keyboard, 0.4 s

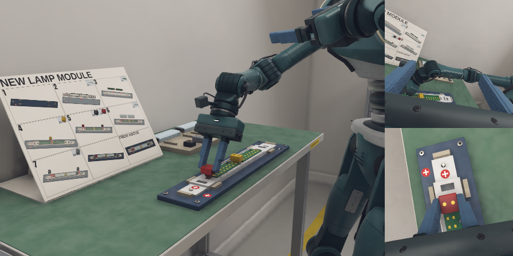R 42 294 868, -26 88 -39, -84 -1 54, 29. L 205 -28 763, -50 7 87, 79 -38 48, 110. Base. Camera 1197, 0 23 97, 100 0 0

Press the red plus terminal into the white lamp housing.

R> f10 s1 x28
